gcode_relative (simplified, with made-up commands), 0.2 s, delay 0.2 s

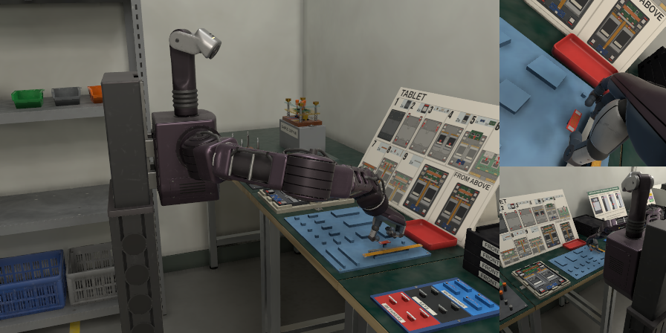R 514 -234 21, -1 10 -99, 100 7 0, 25, tips 13 14 91, 13 65 92, 5 37 62, -8 33 55, -18 33 50. Base. Camera -90 -1266 565, 23 93 -28, 97 -24 -2

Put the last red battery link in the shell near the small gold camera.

G91 G1 X0.0 Y1.1 Z-5.6 A0.0 B0.0 C0.0 S22.6
